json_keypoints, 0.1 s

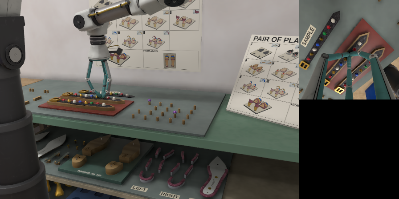R 475 19 44, 1 1 -100, -99 -17 -1, 1, tips 0 -5 198, 7 5 198, -6 4 198. Base. Camera -457 -574 361, 88 37 -30, 38 -93 -3
{"arm": {"points": [474.0, 18.4, 164.1, 485.6, 20.8, 44.2, 464.5, 17.3, 44.0], "thumb": [0.0, -5.2, 198.3], "index": [7.1, 5.1, 197.9], "middle": [-6.2, 4.1, 197.9]}, "base": [0.0, 0.0, 0.000]}

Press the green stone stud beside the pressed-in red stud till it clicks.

{"arm": {"points": [473.0, 17.0, 148.3, 483.0, 19.0, 28.3, 463.2, 15.7, 28.3], "thumb": [0.0, 0.3, 198.4], "index": [-4.9, -4.5, 196.9], "middle": [6.3, -3.0, 195.4]}, "base": [-0.2, 0.2, 0.000]}
